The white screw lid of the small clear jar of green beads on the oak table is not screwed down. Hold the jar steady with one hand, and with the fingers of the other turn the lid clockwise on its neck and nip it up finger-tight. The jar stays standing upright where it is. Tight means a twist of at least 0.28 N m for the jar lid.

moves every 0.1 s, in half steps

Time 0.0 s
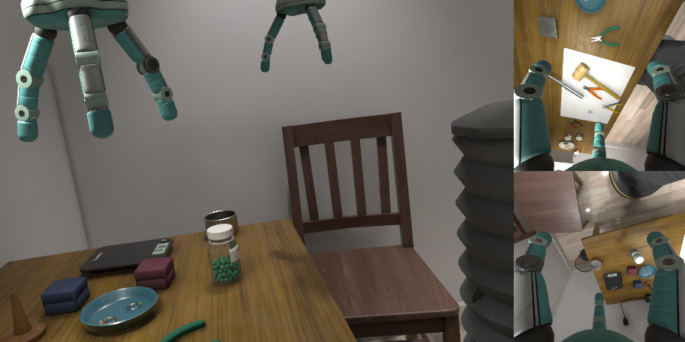C510 R522484466500600500436500423142t500418647i571541647m429541647e590444476 L458497355500600500564500577142t500582647i571459647m429459647e484459292

R504498499t500501500i499500500m501500500 L504496499t500499500i499501500m501501500
Rt500509500i492496500m508496500 L506502509500496502500t500491500i492505500m508505500
R504498499498500502500t500512500i490494500m510494500 L510510523501488504500t500488500i490506500m510506500
R502498500495500505500t500511500i491494500m509494500 L516522544501478506500t500489500i490505500m510505500
R502500502491500506500t500507499i491495499m509495499 L523530563502466510500t500492500i491505500m509505500
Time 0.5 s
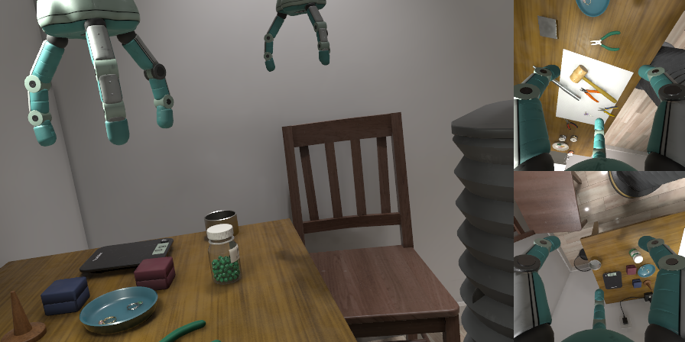C510 R522484465499600498436498423122t500431647i560534647m440534647e590444477 L459500359498600500558501582122t500569647i560465647m440465647e483460294

R500502502489500508500t500506500i491495500m509495500 L529542584502452514500t500494500i490505500m510505500
R500502500488500510500t500505500i491495500m509495500 L534550604503438520500t500495500i491506500m509506500
R500504498484500513500t500506500i490494500m510494500 L537556617506426523500t500495500i491506500m509506500
R499504496482500513500t500507500i490494500m510494500 L540558623510416525500t500493500i490506500m510506500
R497508496482502513500t500508500i490494500m510494500 L537556621515408528500t500492500i490505500m510505500
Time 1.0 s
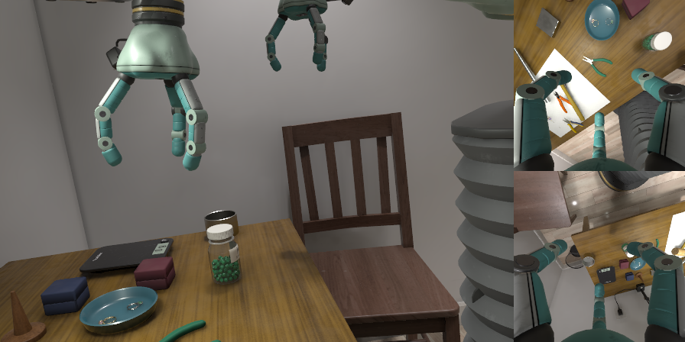C510 R521486465491599487436484425092t500441647i545526647m455526647e593449480 L466511383482598499510503599092t500559647i545474647m455474647e477467312

R495510495482500513500t500508500i490494500m510494500 L534552616519402529500t500492500i490505500m510505500
R493512493480500514500t500508500i496498500m504498500 L531546608526400530500t500492500i490506500m510506500e500512616
R490514492480500514500t500508500i496498500m504498500 L527540599531398529500t500492500i491505500m509505500e507498608
R486518490482500511500t500509500 L523536587536398530500t500492500i495503500m505503500e513482597
R483522487484500511500t500503500i494496499m506496499 L520530578541398527500t500489500i497502500m503502500e515484589
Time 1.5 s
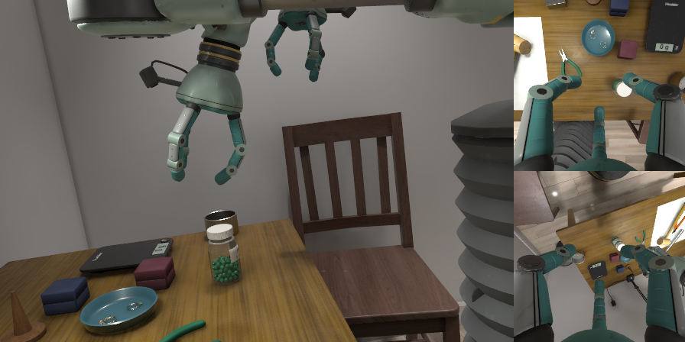C510 R518489463482595474438468428072t500454647i537522647m463522647e595458485 L471521405462593497441478578066t500546647i533481647m467481647e477469336

R481528485485498509500t500513498i481489495m519489495 L516528566547398524500t500496500e517484576
R478532481487498508500t500504499i496498499m504498499 L512526557552400521500t500492498i487507496m513507496e518486566
R474538478489498506500t500501500i505503501m495503501 L510524547556402517500t500495500i499501500m501500500e515492552
R469546475491498506500i510506502m490506502 L507522539559404514500t500491498i492505497m508505497e511500539
R464556470491500506500 L505522532562406505500t500498500i505497501m495497501e504516524
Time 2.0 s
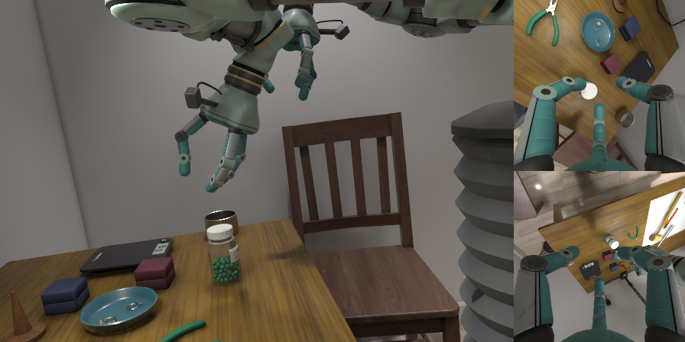C510 R512498459477591465441459431065t500458646i535520646m465520646e592467485 L473527417450587500413450505046t500535646i526485645m474485645e480466350

R460564466491500506500 L502522526565408499500e500524512
R454578459489500506500 L501524520565410489500t500502501e493540495
R447592454487500508500 L498524514564412481500e489546482
R442606449486502513500 L497526509558414472500e488554478
R438616446483506517500 L497524507548418463500
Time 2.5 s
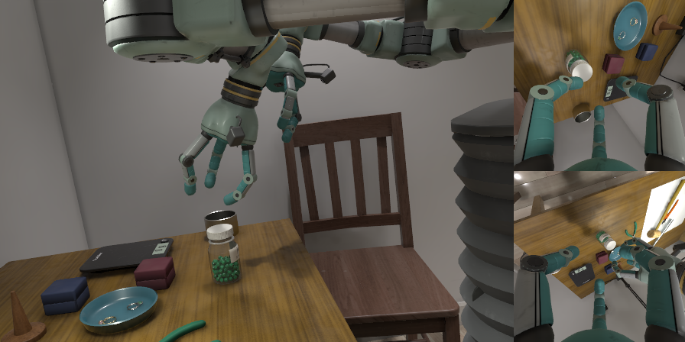C510 R501517450472586457444449435067t500458646i536521646m464521646e586483483 L473533422458590510431475432056t500536646i531482646m469482646e479473349

R442620445481506522500 L497524505535426457500
R444616447478508526500 L498520502522434453500
R453606453478508526500 L498516500511444456500
R460594458478508526500 L500512500501450457500
R470578467482508523500 L500508502496458464500
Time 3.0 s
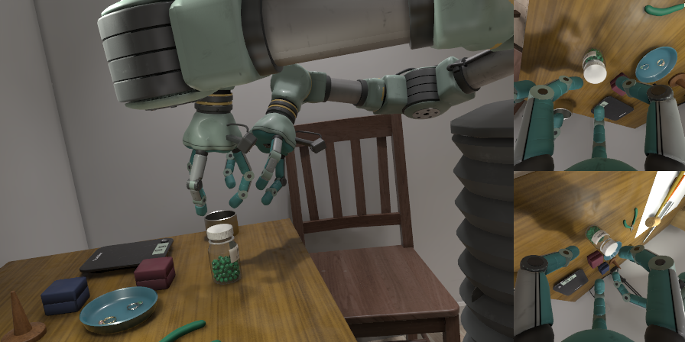C510 R488541439455571446451430448067t500458646i536521646m464521646e584509476 L472538422485599507467502406056t500536646i531482646m469482646e478483347

R477564474485506521500 L500506502493464469500
R484548480489506516500 L500504500492474477500
R489532486490504514500 L502502500491480483500
R495520493 L502500500494488491500
L502498500497494494500
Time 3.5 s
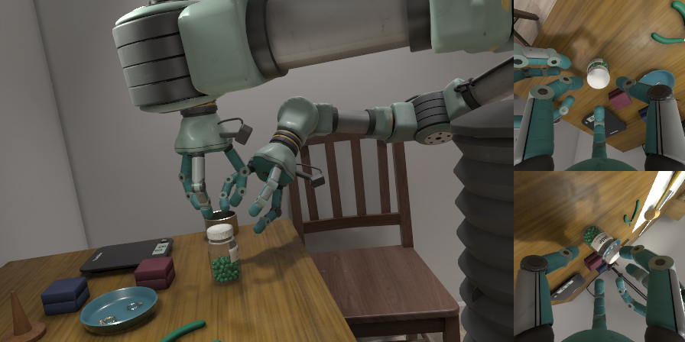C510 R485550435446562443458421455067t500458646i536521646m464521646e587522471 L473539422500600500484500401056t500536646i531482646m469482646e480484352

hold
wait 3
R504496499
R506494497 L504496497
hold
R504494497 L504494497
